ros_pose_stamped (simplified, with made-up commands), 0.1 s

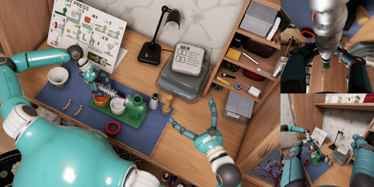R 311 -285 515, 66 75 -7, 74 -64 20, 126, tips 0 -75 146, 12 74 147, -12 74 147. L 460 130 138, -2 -67 -74, 100 -2 -1, 35, tips 0 26 144, 12 -25 146, -12 -26 146. Base. Camera -273 -296 1442, 51 18 -84, 44 -89 8
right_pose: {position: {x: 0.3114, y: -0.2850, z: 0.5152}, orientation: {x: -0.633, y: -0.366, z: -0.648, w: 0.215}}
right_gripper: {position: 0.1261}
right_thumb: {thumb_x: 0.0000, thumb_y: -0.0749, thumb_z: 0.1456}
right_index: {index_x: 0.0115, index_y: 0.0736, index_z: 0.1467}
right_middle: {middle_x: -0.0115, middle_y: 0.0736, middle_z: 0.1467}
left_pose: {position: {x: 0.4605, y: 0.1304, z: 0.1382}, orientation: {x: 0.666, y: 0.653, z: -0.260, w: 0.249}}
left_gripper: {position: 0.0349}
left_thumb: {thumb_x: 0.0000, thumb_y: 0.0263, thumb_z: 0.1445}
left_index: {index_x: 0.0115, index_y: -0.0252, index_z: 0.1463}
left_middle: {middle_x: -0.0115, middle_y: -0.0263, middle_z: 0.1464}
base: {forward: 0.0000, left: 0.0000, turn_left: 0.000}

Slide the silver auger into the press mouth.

right_pose: {position: {x: 0.3113, y: -0.2852, z: 0.5152}, orientation: {x: -0.632, y: -0.366, z: -0.648, w: 0.215}}
left_pose: {position: {x: 0.4605, y: 0.1180, z: 0.1392}, orientation: {x: 0.666, y: 0.654, z: -0.257, w: 0.250}}
left_gripper: {position: 0.0200}
left_thumb: {thumb_x: 0.0000, thumb_y: -0.0088, thumb_z: 0.1274}
left_index: {index_x: 0.0115, index_y: 0.0028, index_z: 0.1353}
left_middle: {middle_x: -0.0115, middle_y: 0.0027, middle_z: 0.1355}
base: {forward: -0.0001, left: -0.0002, turn_left: 0.000}
